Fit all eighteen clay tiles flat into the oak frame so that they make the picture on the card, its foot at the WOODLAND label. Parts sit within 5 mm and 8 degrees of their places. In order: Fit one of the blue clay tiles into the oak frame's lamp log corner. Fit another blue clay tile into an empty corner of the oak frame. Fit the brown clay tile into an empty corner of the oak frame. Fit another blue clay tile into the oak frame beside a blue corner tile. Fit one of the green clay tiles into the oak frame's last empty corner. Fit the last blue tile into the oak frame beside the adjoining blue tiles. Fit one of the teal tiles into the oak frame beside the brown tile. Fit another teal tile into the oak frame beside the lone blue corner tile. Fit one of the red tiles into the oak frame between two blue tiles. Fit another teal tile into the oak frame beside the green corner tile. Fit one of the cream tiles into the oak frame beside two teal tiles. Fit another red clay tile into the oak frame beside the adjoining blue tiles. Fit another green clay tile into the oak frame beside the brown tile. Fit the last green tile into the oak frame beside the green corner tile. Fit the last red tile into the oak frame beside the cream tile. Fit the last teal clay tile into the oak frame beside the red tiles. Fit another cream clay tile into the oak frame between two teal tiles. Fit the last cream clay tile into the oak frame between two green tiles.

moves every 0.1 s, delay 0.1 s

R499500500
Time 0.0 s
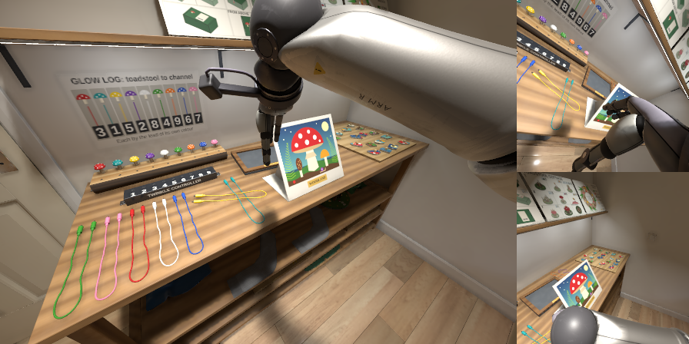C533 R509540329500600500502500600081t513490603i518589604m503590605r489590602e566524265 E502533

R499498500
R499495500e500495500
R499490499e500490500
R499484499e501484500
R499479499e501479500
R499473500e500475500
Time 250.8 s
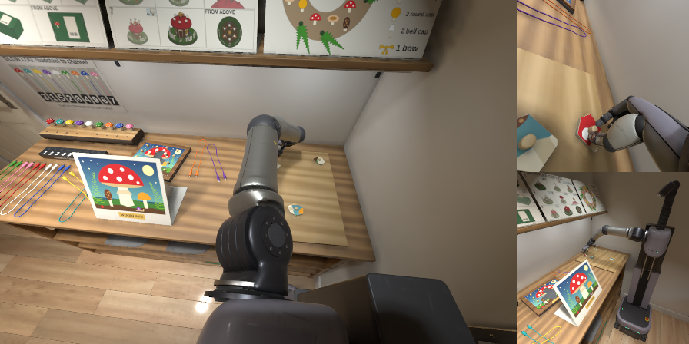C553 R527663406500600500442500581003t513528605i513550606m505536562r492534555e508576339 E415552

Rt500502499i501495498
R499501499t500506498i501491497m500500498r500500499
Rt501508497m500500497r500500497
Rt501509497i501492497
R500498498m500500497
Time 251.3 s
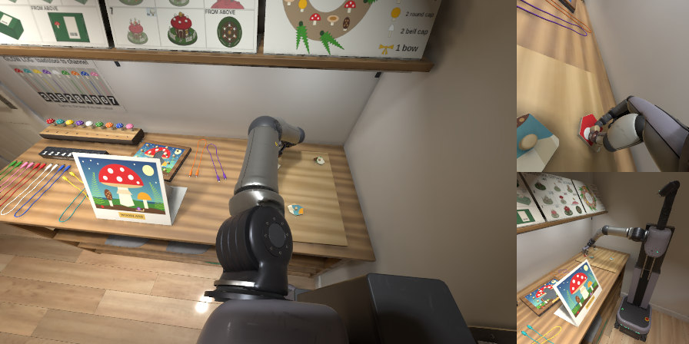C553 R527664406500600500442500581002t513528604i513548606m505536560r492534553e509577339 E415552

R500491499t501508498r500500498
R500483499500501500500
R499474498500503500500m500500497r500500498
R500472496500507500500
R500475495500515500500r500501498
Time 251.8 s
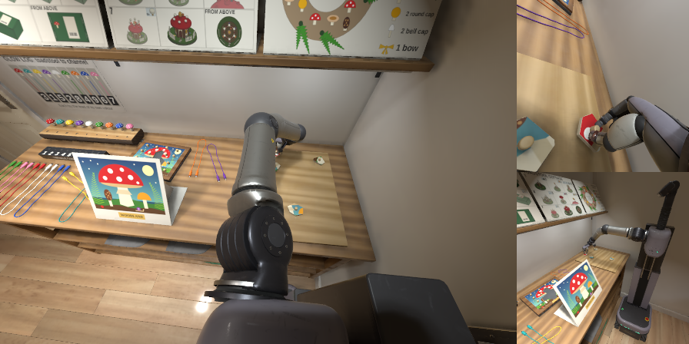C553 R527658406500600500444500583002t513528605i513548606m505537556r492534550e504573339 E415552

R501482494500523500500
R502489492500531500500m500501499
R503495491500536500500
R503498489500539500500r499501499
R502499489500540500500
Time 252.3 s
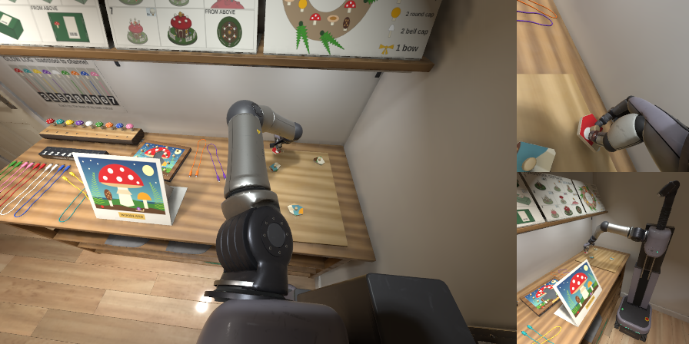C553 R529653403500600500483500599002t513528605i513548606m505538555r492535549e494564338 E415552

R501499489500541500500
R500499489500541500500
R499499489500540500500
R498499489500540499500
R498499489500540499500
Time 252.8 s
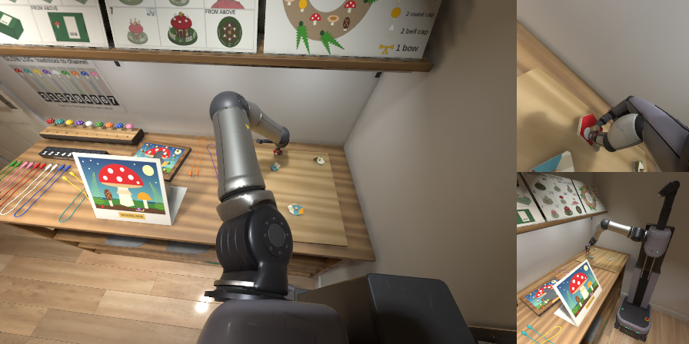C553 R529653399499600501541500591002t513528605i513548606m505538555r491536548e487558335 E415552

R497499489500540499500
R497499489500540500500e522484499
R496499489500540500500e519491500
R495500489499540500500e512500502
R493500490499540500500
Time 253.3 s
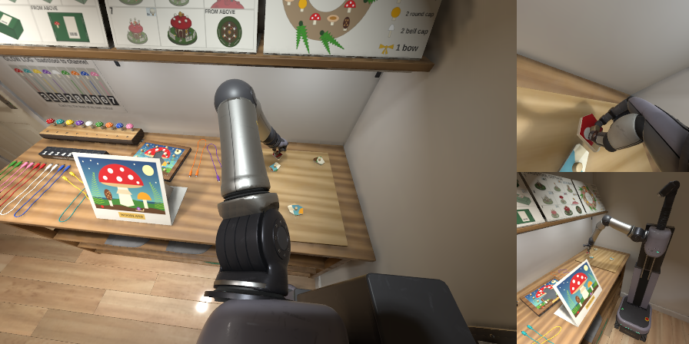C553 R528653395500600501584500554002t513528605i513548606m505538555r491536548e493552335 E415552

R493501490499540500500
R493502491500538500500
R494504492500532500500
R495505494500526500500
R497506496500517500500
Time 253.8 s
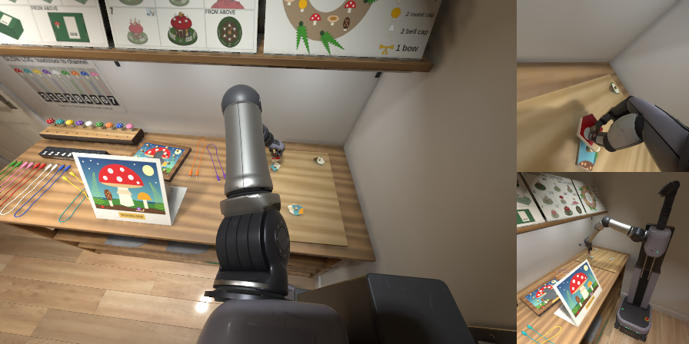C553 R525655392500600501600500506002t513528605i513548606m505538555r491536548e496557337 E415552

R498505497
R499503499500503500500
hold
R500500499
R500499499500500500500
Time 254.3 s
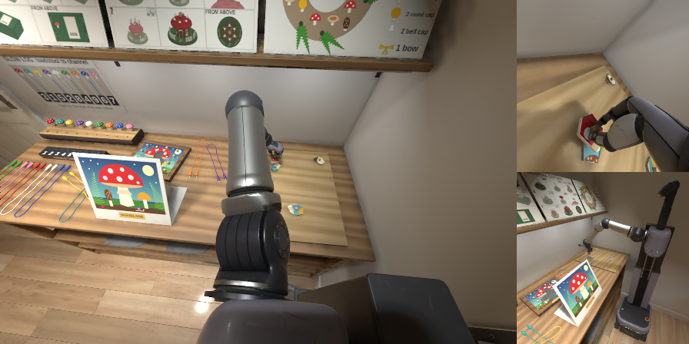C553 R525656392500600500600500498002t513528605i513548606m505538555r491536548e497559337 E415552

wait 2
B502500500
B506500500
B514500500
B522500500
B530500500
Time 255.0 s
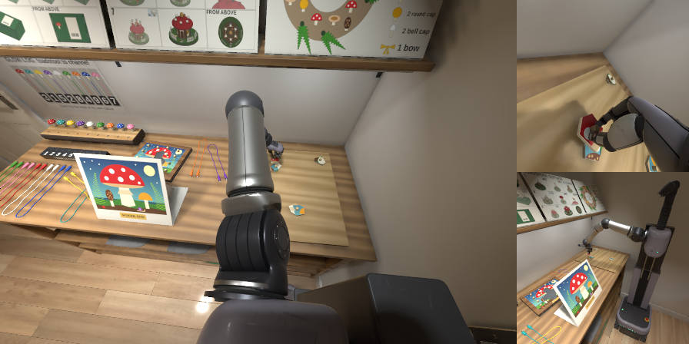C553 R524656392500600500600500498002t513528605i513548606m505538555r491536548e494560337 E415552

B536500500
B543500500
B549500499
B555500499
B560500500
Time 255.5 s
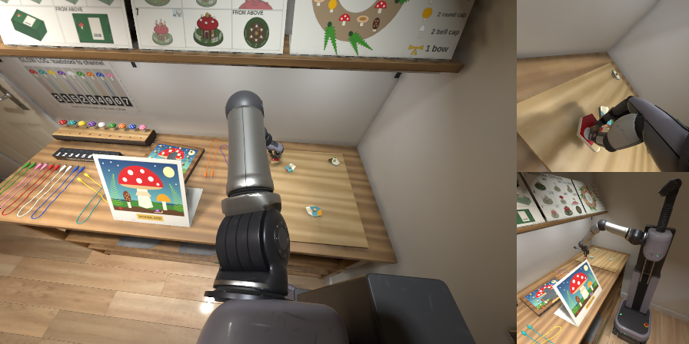C553 R524656392500600500600500498002t513528605i513548606m505538555r491536548e493559338 E415552

B565500500
B569499500
B572499499
B574500500
B576500500
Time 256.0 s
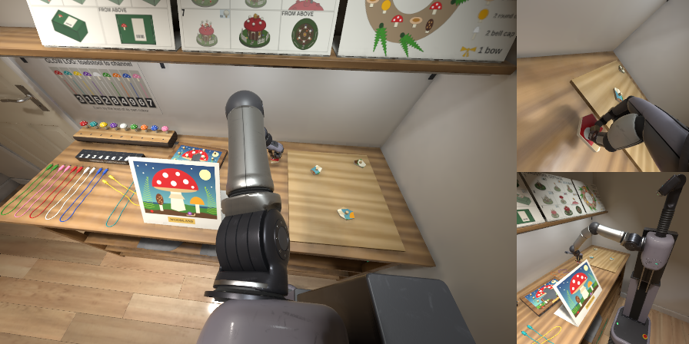C553 R525656392500600500600500498002t513528605i513548606m505538555r491536548e493559337 E415552

B577500500
B577500499
B576500499
B575499500
B573499500
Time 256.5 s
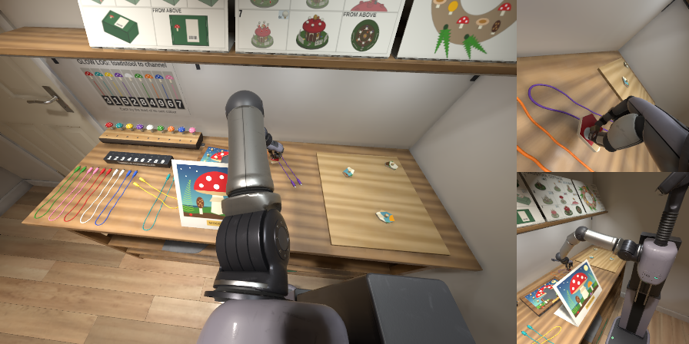C553 R525656392500600500600500498002t513528605i513548606m505538555r491536548e493559338 E415552

Rt502509497i501493498 B569500500
B565500499
B561500500
B557500500
B551500500
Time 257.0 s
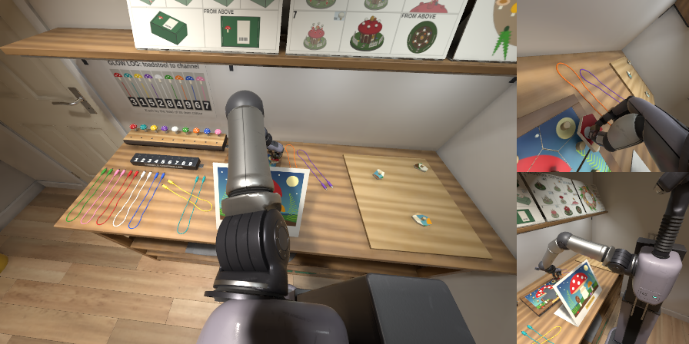C553 R525656392500600500600500498002t514529604i513549606m505538555r491536548e494559338 E415552

B545500499
B538500500
B531500500
B523500500
B516500500
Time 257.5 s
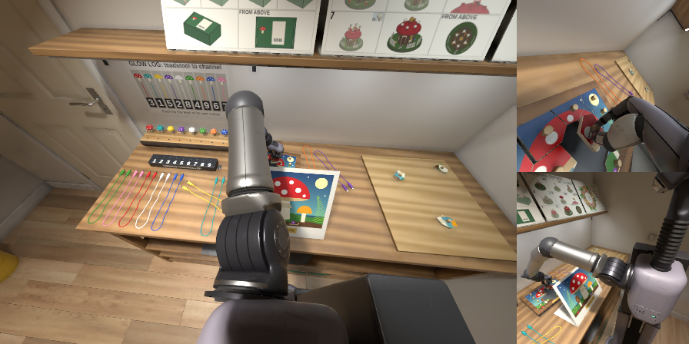C553 R525656392500600500600500498002t514529604i513549606m505538555r491536548e497559337 E415552

B509500500
Rt500507498i501491497
hold
hold
hold
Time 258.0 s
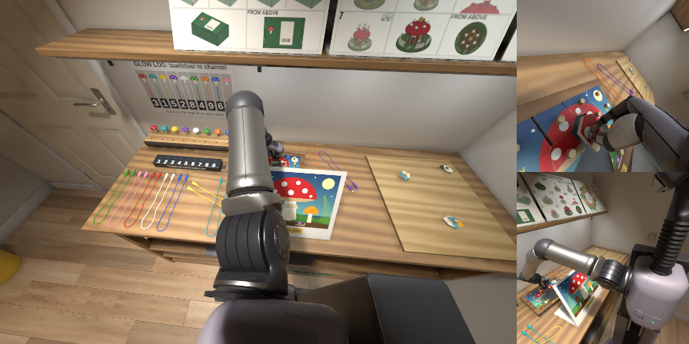C553 R525656392500600500600500498002t513529604i513549606m505538555r491536548e497559337 E415552

hold
R499500499
R502503499500499497500
R505507499500498495500
R505511499
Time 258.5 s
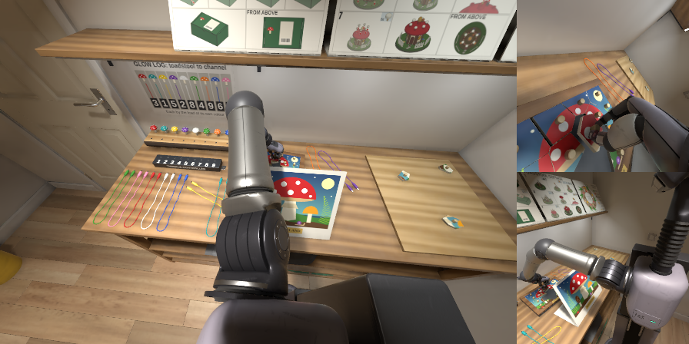C553 R525657392501600500600499498002t513529604i513549606m505538555r491536548e497561338 E415552

R503512498
R500509499
R500505499
R499505499
R499506499
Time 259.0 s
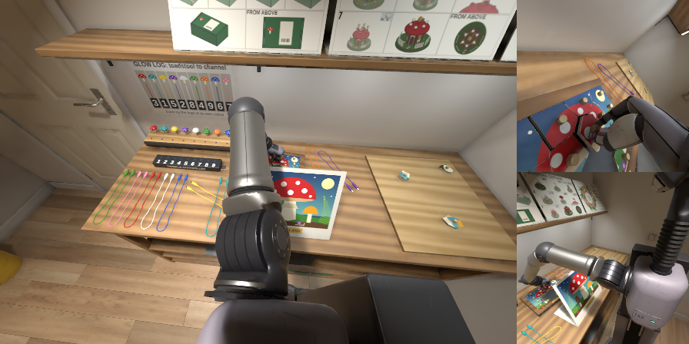C553 R526661392504600500600496500002t513529604i513549606m505538555r491536548e498564338 E415552

R500505499
hold
hold
hold
R500500500
R501501501
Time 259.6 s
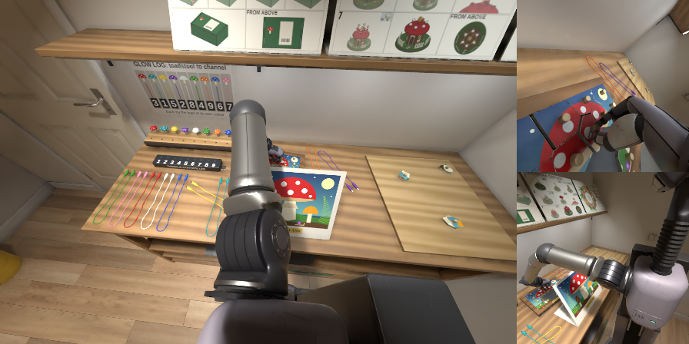C553 R526663392504600500600496500002t513529604i513549606m505538555r491536548e498566339 E415552

R501502502
Rt500506499i501493498
R500501500t500502499i500498499
R500501499t500499500i500501500
R500501499t501498500i500502500
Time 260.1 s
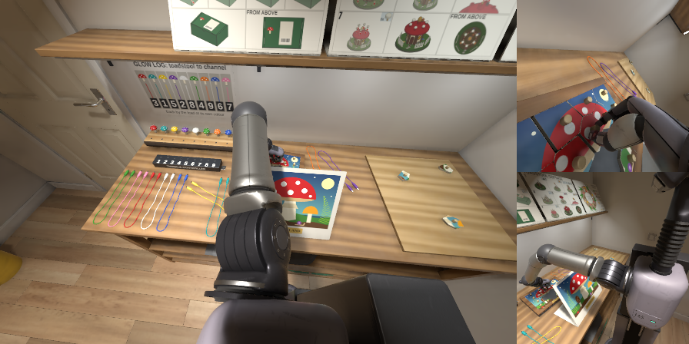C553 R527664393504600500600496500003t513528604i513549606m505538555r491536548e499567339 E415552

Rt501497500i500503500
Rt500496500i499504500
Rt500496500
Rt500496500
hold
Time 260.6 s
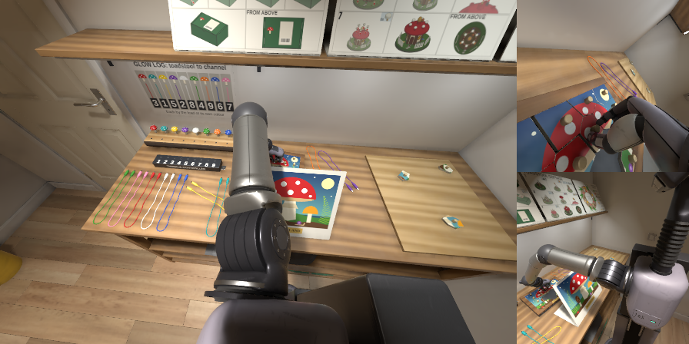C553 R527664393504600500600496500009t513524604i513554606m505538555r491536548e499567339 E415552

R499495499t500497500
R500487499
R504479499500498500500t500499500i500502499m500500501r500500501
R511473498500497500500t500502500i500501499m500500502r500499504
R525474496500493501500m500498504r500499505
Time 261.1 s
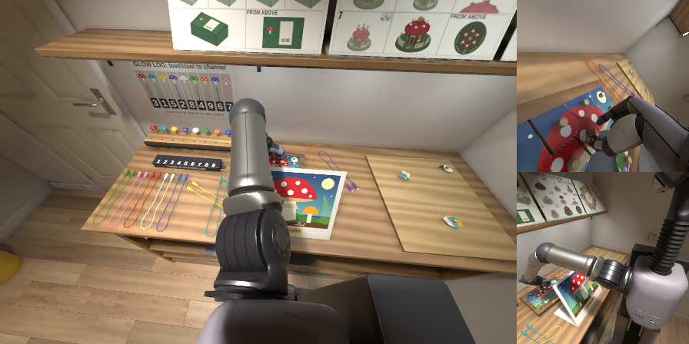C553 R528659392504600500600496501012t513522604i513555605m505538555r491535550e497563338 E415552

R543479495500489502500m500499504
R554486494499486503500t499501500m500500502r501499503
R556492494499485503500m500500502r501499502
R545496494500488502500i500499500m500500502r500499502
R529498496500492501500r500500501
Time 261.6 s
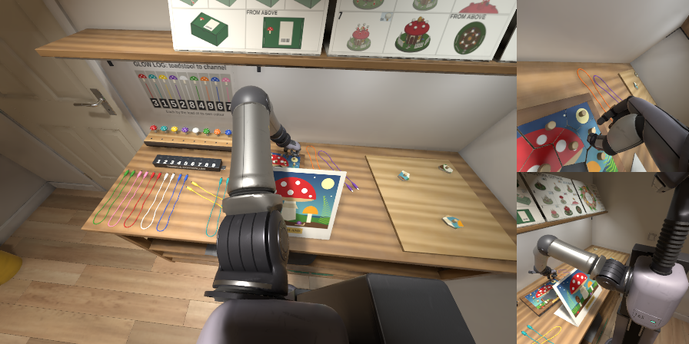C553 R547654391500600500598500519009t513524604i513555605m506536560r492534555e501556337 E415552

R514499497m500500502
hold
hold
Rm500501501
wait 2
B498500500
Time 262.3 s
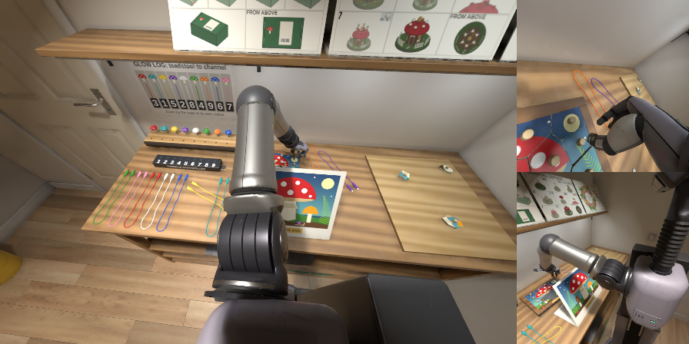C553 R551654390500600500598500522009t512524604i513555605m506537562r492534555e503556337 E415552

B493501500
B484502500
B475504500
B467505500
B459506500
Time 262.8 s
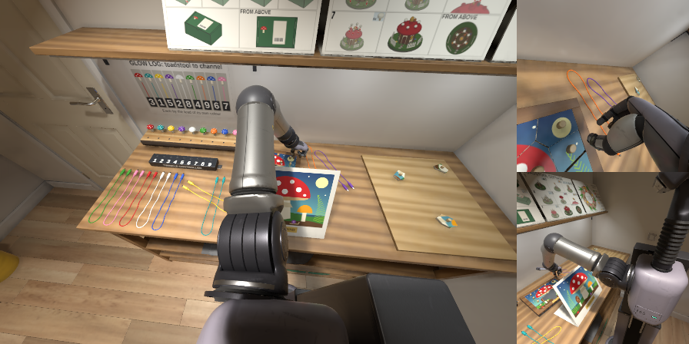C553 R551654390500600500598500522009t512524604i513555605m506537562r492534555e504556337 E415552

B452506500
B445507500
B440508500
B434509500
B431510500
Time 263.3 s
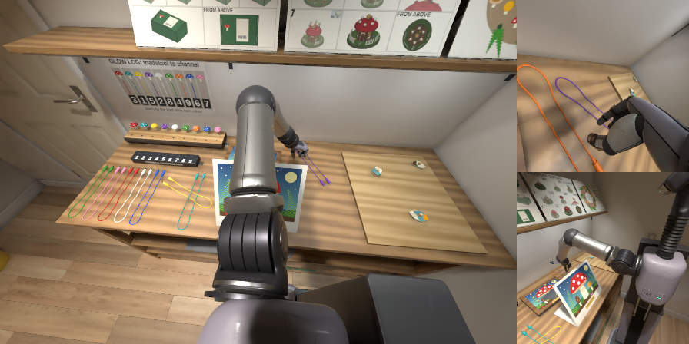C553 R551654390500600500598500522009t512524604i513555605m506537562r492534555e504556337 E415552

B428510500
B426510500
B425510500
B426510500
B427510500
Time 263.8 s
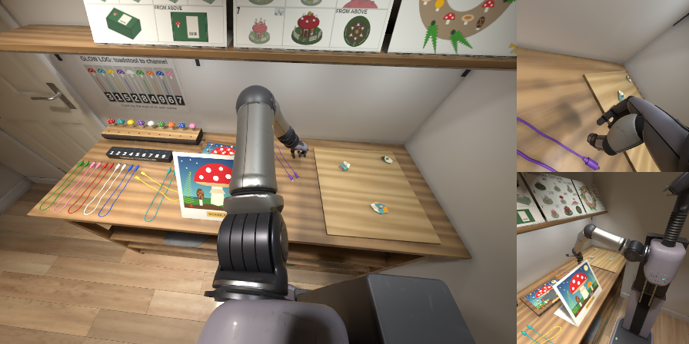C553 R551654390500600500598500522009t512524604i513555605m506537562r492534555e503556337 E415552

B429510500
B432509500
B437509500
B442508500
B448507500
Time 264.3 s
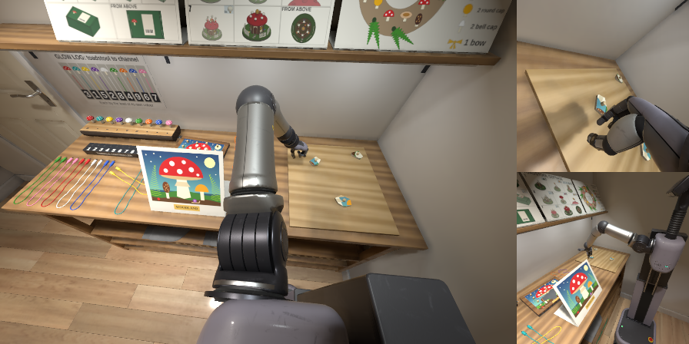C553 R550654391500600500598500522009t512524604i513555605m506537562r492534555e502557337 E415552

B455506500
B463505500
B471504500
B479503500
B488502500
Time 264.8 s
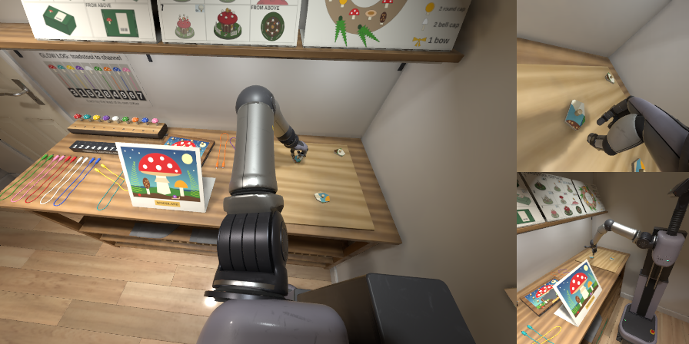C553 R550654391500600500598500522009t512524604i513555605m506537562r492534555e502557337 E415552

hold
hold
hold
hold
hold
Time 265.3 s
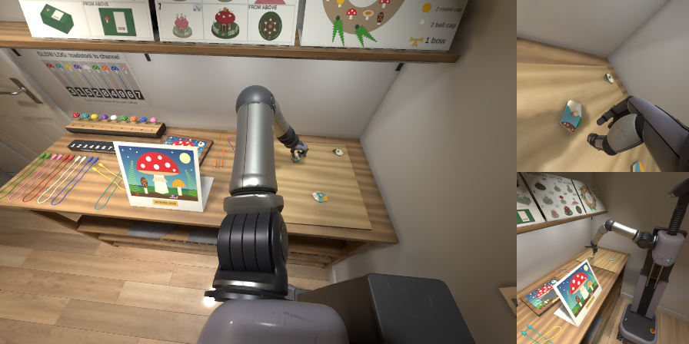C553 R551654390500600500598500522009t512524604i513555605m506537562r492534555e503556337 E415552

hold
hold
hold
R499500499
R500501498
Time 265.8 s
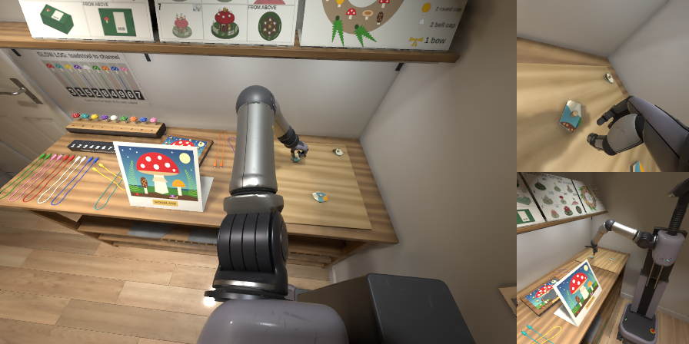C553 R551654390500600500598500522009t512524604i513555605m506537562r492534555e503556337 E415552

R502502492500499500500
R506502484500498500500
R513501468500496500500
R520501452500494500500
R527501436500492500500
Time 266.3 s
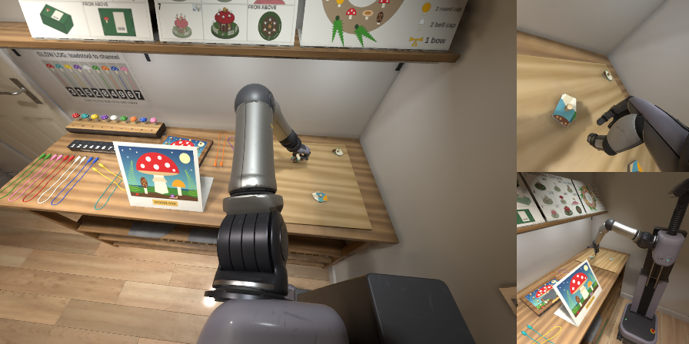C553 R555655382500600500597500526009t512524604i513555605m506537562r492534555e502554336 E415552

R531501427500491500500
R532503422500490500500
R532504423500490500500
R528507433500492500500
R523509447500494500500
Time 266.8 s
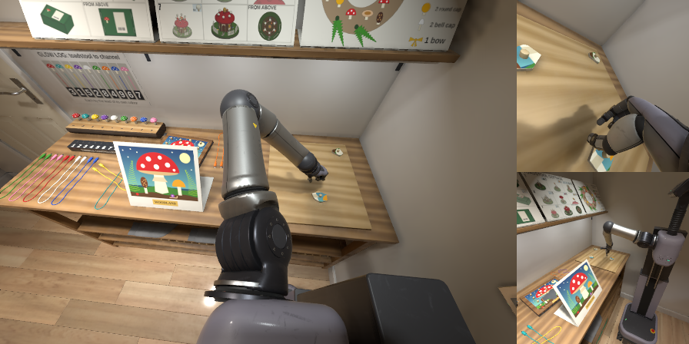C553 R568657352500600500592500539009t512524604i513555605m506537562r492534555e494562338 E415552

R515510466500496500500
R508510481
R502507492
hold
hold
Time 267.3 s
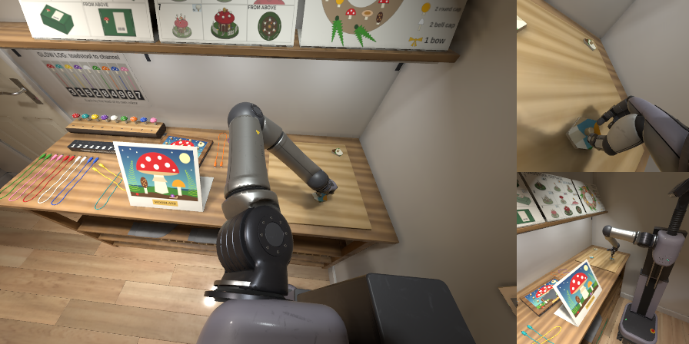C553 R572660344500600500591500542009t512524604i513555605m506537562r492534555e497567339 E415552

R499499499
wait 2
R499504499
R499509499t500503500i500497500
R500511499t500504500i500496500
R500510499i500496500
Rt500503500i500495500
